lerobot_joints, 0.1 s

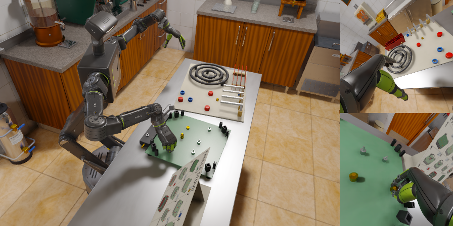R joints 112 78 -120 122 52 -82 96, 431 -410 948, 1 2 -100, 68 -73 -1, 2, tips 15 35 123, 26 55 126, 2 48 122, -10 43 56, -22 42 51. L joints 102 64 -63 117 82 -98 49, 437 274 1168, 0 0 -100, -100 0 0, 96, tips 15 12 123, 21 -106 124, 4 -106 125, -13 -107 122, -28 -104 102. Torso joints 411. Base. Camera 426 -1293 1948, 0 76 -65, 100 3 3
{"right_j1.pos": 112.3, "right_j2.pos": 78.4, "right_j3.pos": -119.8, "right_j4.pos": 122.1, "right_j5.pos": 52.4, "right_j6.pos": -81.9, "right_j7.pos": 95.8, "right_grip.pos": 2, "right_thumb_x.pos": 15.4, "right_thumb_y.pos": 35.0, "right_thumb_z.pos": 123.0, "right_index_x.pos": 25.6, "right_index_y.pos": 55.5, "right_index_z.pos": 126.4, "right_middle_x.pos": 2.2, "right_middle_y.pos": 48.5, "right_middle_z.pos": 122.2, "right_ring_x.pos": -10.2, "right_ring_y.pos": 42.8, "right_ring_z.pos": 56.0, "right_little_x.pos": -21.9, "right_little_y.pos": 41.6, "right_little_z.pos": 50.6, "left_j1.pos": 101.9, "left_j2.pos": 64.2, "left_j3.pos": -63.3, "left_j4.pos": 116.5, "left_j5.pos": 81.9, "left_j6.pos": -98.0, "left_j7.pos": 49.2, "left_grip.pos": 100, "left_thumb_x.pos": 15.0, "left_thumb_y.pos": 12.0, "left_thumb_z.pos": 123.1, "left_index_x.pos": 21.1, "left_index_y.pos": -105.6, "left_index_z.pos": 124.2, "left_middle_x.pos": 4.0, "left_middle_y.pos": -106.2, "left_middle_z.pos": 125.3, "left_ring_x.pos": -12.6, "left_ring_y.pos": -106.9, "left_ring_z.pos": 121.5, "left_little_x.pos": -28.2, "left_little_y.pos": -104.4, "left_little_z.pos": 102.2, "t1.pos": 410.7, "forward.pos": 0.0, "left.pos": 0.0, "turn_left.pos": 0.0}

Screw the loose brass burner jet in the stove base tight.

{"right_j1.pos": 108.3, "right_j2.pos": 68.0, "right_j3.pos": -116.7, "right_j4.pos": 116.1, "right_j5.pos": 60.5, "right_j6.pos": -97.9, "right_j7.pos": 121.5, "right_grip.pos": 0, "right_thumb_x.pos": 21.2, "right_thumb_y.pos": 51.6, "right_thumb_z.pos": 117.1, "right_index_x.pos": 19.6, "right_index_y.pos": 37.5, "right_index_z.pos": 118.4, "right_middle_x.pos": 5.2, "right_middle_y.pos": 45.5, "right_middle_z.pos": 120.2, "right_ring_x.pos": -10.6, "right_ring_y.pos": 42.4, "right_ring_z.pos": 55.7, "right_little_x.pos": -21.1, "right_little_y.pos": 41.7, "right_little_z.pos": 51.2, "left_j1.pos": 102.0, "left_j2.pos": 64.2, "left_j3.pos": -63.3, "left_j4.pos": 116.4, "left_j5.pos": 81.9, "left_j6.pos": -98.0, "left_j7.pos": 49.1, "left_grip.pos": 100, "left_thumb_x.pos": 15.0, "left_thumb_y.pos": 11.9, "left_thumb_z.pos": 123.1, "left_index_x.pos": 21.1, "left_index_y.pos": -105.6, "left_index_z.pos": 124.2, "left_middle_x.pos": 4.0, "left_middle_y.pos": -106.2, "left_middle_z.pos": 125.3, "left_ring_x.pos": -12.6, "left_ring_y.pos": -106.9, "left_ring_z.pos": 121.5, "left_little_x.pos": -28.2, "left_little_y.pos": -104.3, "left_little_z.pos": 102.2, "t1.pos": 410.8, "forward.pos": 0.0, "left.pos": 0.0, "turn_left.pos": 0.0}
